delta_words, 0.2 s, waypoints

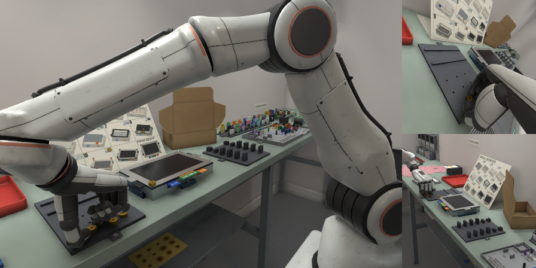R -238 334 447, 1 100 4, 23 -4 97, 5, tips 24 46 154, 26 84 156, 9 62 105, -14 57 94, -31 56 85. Base. Camera 339, 0 25 97, 100 2 0

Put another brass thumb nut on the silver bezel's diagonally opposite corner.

R down 2 tipaway 0 close 1t500499500i499500500m500500500r500500500l500500500 B500500500
